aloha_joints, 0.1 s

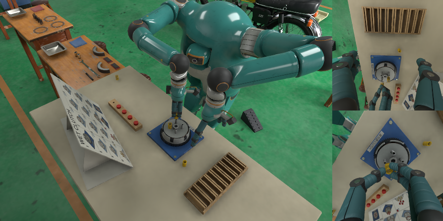R joints 108 12 -72 78 89 -89 43, 407 161 141, 5 5 -100, 70 72 7, 6, tips 0 -12 145, 12 11 146, -12 11 146. L joints 135 90 -121 110 -69 77 37, 427 348 205, 0 1 -100, 100 0 0, 126, tips 0 76 145, 12 -74 146, -12 -74 147. Torso joints 460. Base. Camera 882 630 848, -46 -52 -72, -76 65 1
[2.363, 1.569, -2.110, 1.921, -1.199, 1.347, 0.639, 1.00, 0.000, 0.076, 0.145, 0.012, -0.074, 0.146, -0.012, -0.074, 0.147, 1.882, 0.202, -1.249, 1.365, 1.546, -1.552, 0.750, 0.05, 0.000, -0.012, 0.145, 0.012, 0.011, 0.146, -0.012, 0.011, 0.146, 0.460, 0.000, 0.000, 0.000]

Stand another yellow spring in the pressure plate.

[2.363, 1.569, -2.110, 1.922, -1.199, 1.347, 0.639, 1.00, 0.000, 0.076, 0.145, 0.012, -0.073, 0.146, -0.012, -0.073, 0.146, 1.878, 0.201, -1.263, 1.383, 1.532, -1.553, 0.767, 0.00, 0.000, 0.000, 0.140, 0.012, 0.002, 0.142, -0.012, 0.002, 0.142, 0.460, 0.000, 0.000, 0.000]
